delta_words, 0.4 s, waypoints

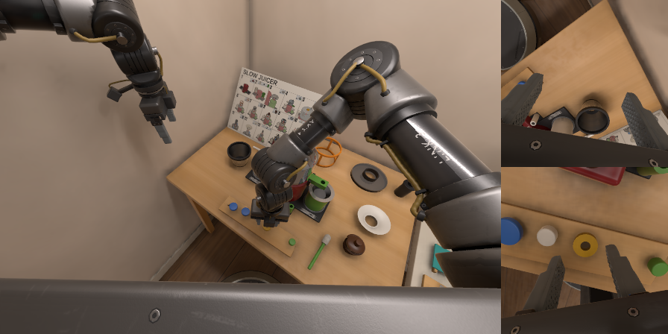R 58 610 221, 0 100 0, 99 0 -11, 47. L -249 377 430, 0 100 1, -12 -1 99, 90. Base. Head 1 53. Camera 670, 0 80 60, 100 0 0

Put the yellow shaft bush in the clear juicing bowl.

R right 1 down 29 away 1 tipaway 0 L right 0 B500500500
